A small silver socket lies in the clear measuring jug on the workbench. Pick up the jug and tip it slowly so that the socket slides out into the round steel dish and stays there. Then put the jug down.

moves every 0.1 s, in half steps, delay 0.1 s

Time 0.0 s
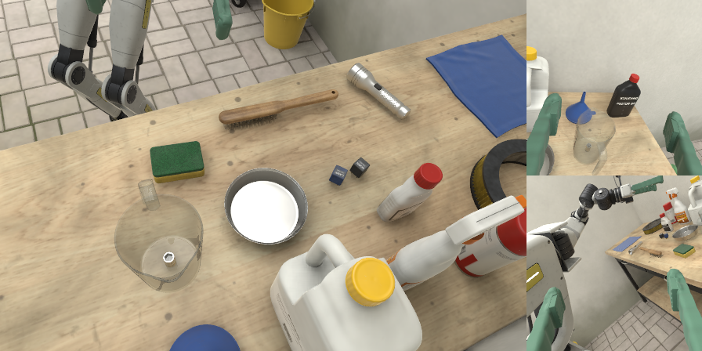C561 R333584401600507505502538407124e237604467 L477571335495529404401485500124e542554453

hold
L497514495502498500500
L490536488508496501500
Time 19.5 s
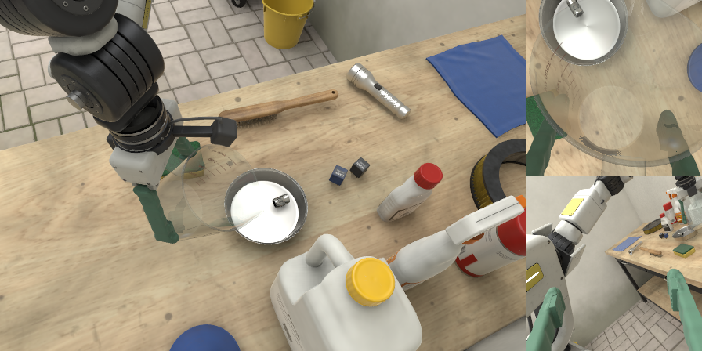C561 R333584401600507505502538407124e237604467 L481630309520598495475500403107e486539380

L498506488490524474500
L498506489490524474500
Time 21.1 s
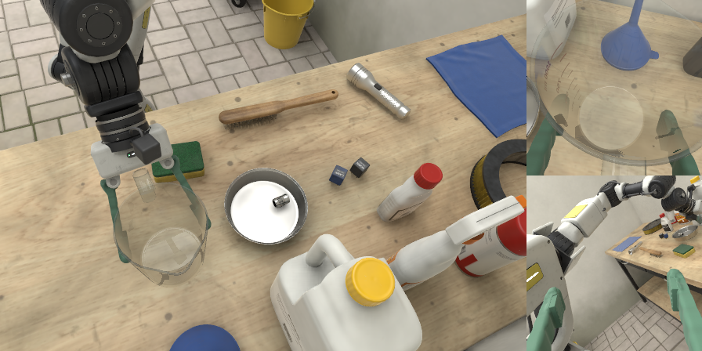C561 R333584401600507505502538407124e237604467 L476642296529574439409501458107e503551386

L498544498e515540504
L498532500e506528499
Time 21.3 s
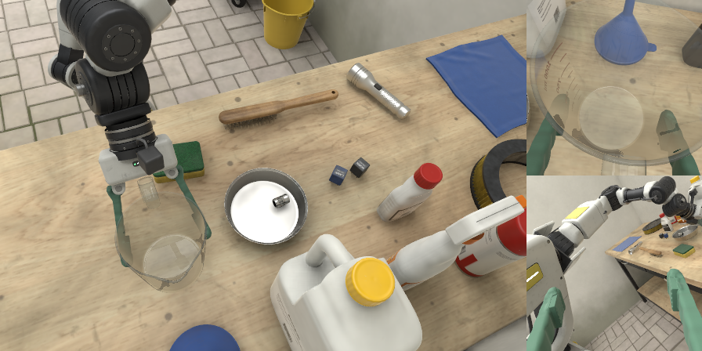C561 R333584401600507505502538407124e237604467 L476647295526573437408501462107e506556388

L498520502e502516498
L500510502e500504500
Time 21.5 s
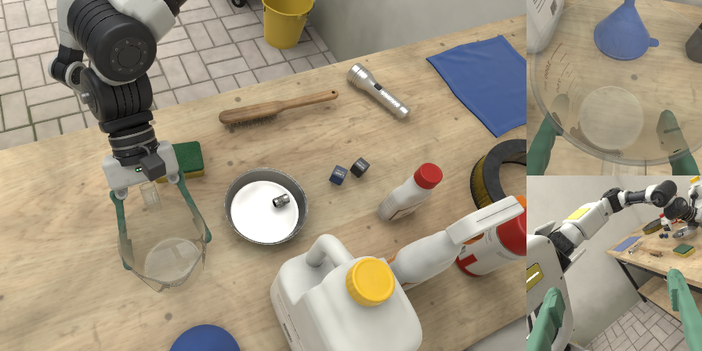C561 R333584401600507505502538407124e237604467 L476650295526573437408501462107e506559388

hold
hold
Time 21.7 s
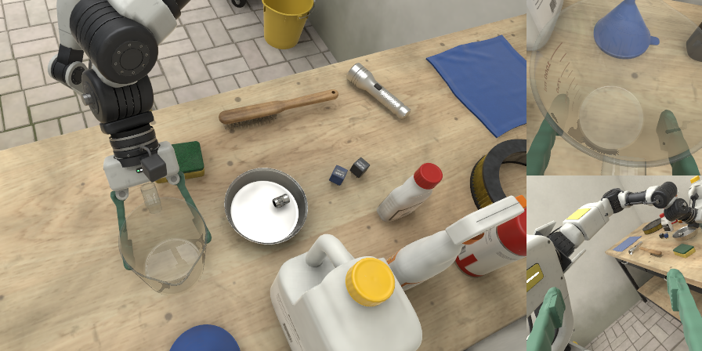C561 R333584401600507505502538407124e237604467 L476651296526573437408500462107e506560388

hold
L500502500500500500516
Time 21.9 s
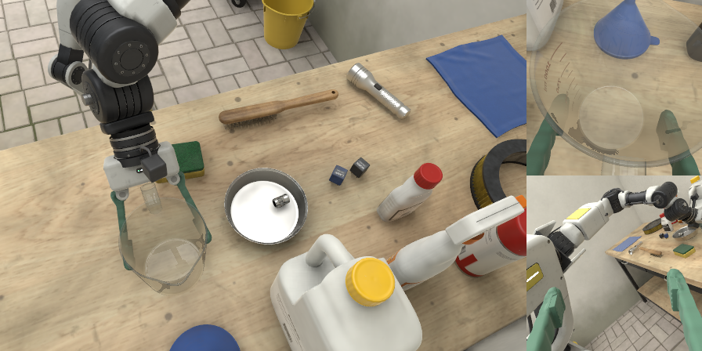C561 R333584401600507505502538407124e237604467 L476651296526573437408500462107e506560388

hold
hold
hold
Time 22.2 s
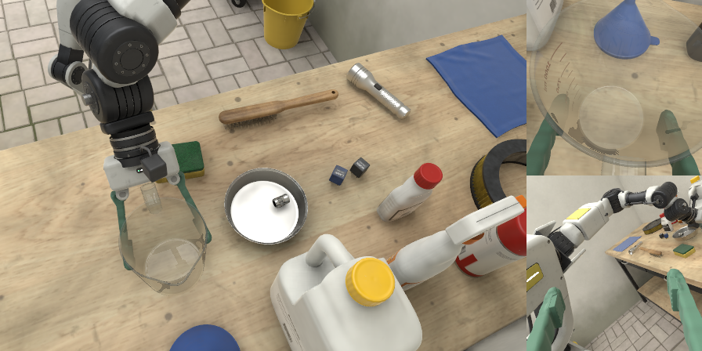C561 R333584401600507505502538407124e237604467 L476651296526573437407500462109e506560388

hold
hold
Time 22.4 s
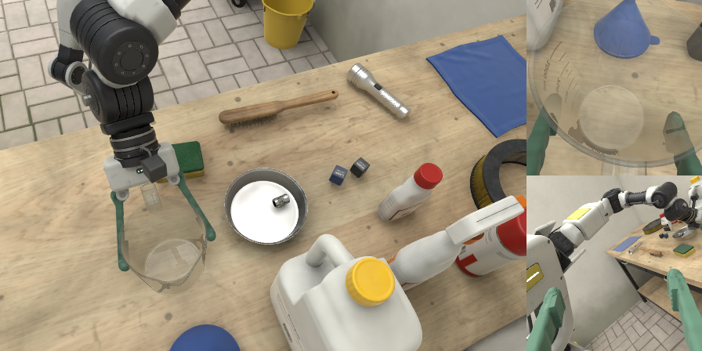C561 R333584401600507505502538407124e237604467 L476651296526573437408500462124e506560388

L498498502
L494490509
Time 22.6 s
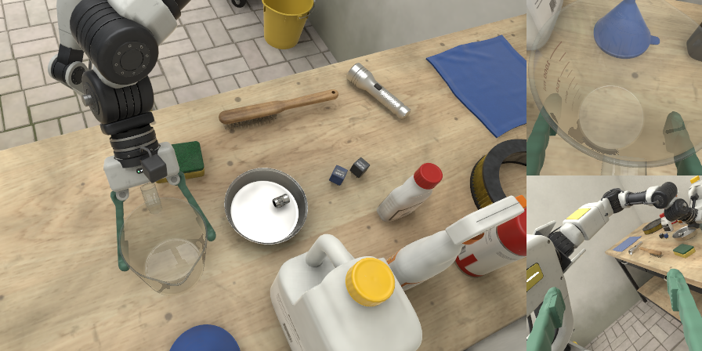C561 R333584401600507505502538407124e237604467 L476651296526573437408500462124e506560388

L491480519
L486464536
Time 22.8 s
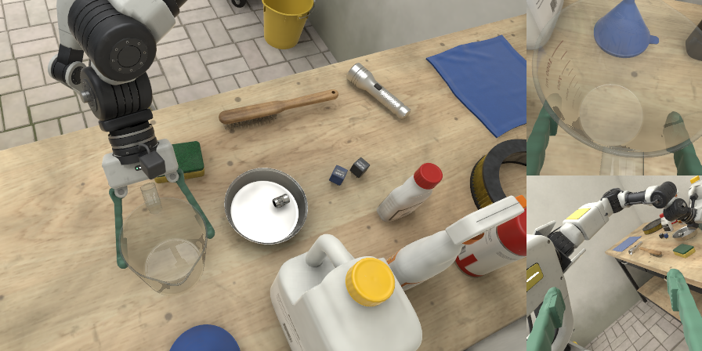C561 R333584401600507505502538407124e237604467 L475650297526573437407500462124e506560388

L480448551
L476438565
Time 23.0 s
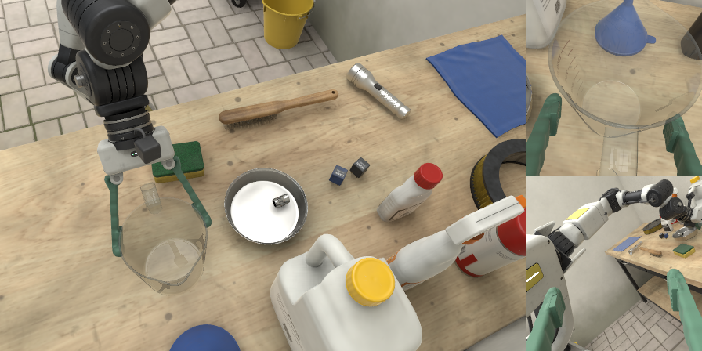C561 R333584401600507505502538407124e237604467 L473645301526573437407500462124e508559389

L473432571
L473434569e495464503
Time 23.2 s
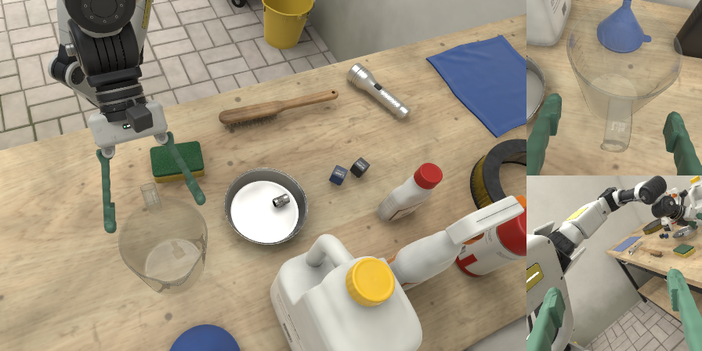C561 R333584401600507505502538407124e237604467 L470638309525573436407500463124e510557391

L474438561e491454503
L480452549e486444502
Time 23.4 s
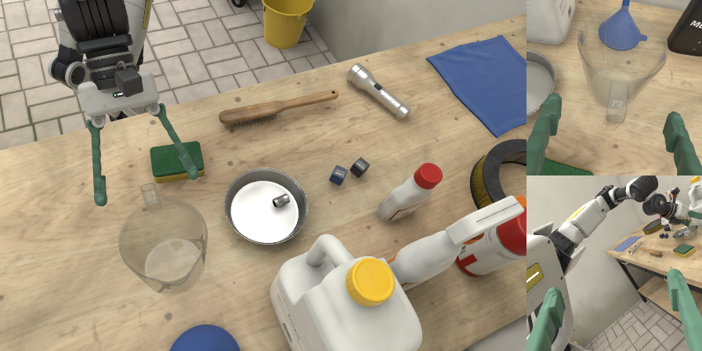C561 R333584401600507505502538407124e237604467 L467631316525573436407499463124e510553392

L486466536e484444501
L493482519e488464500
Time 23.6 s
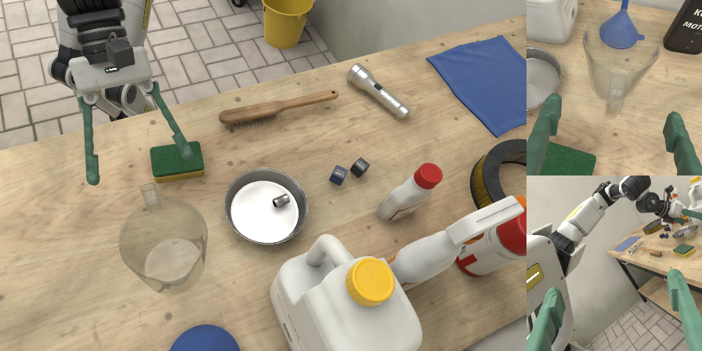C561 R333584401600507505502538407124e237604467 L465626321525573436407499463124e509548392

hold
hold
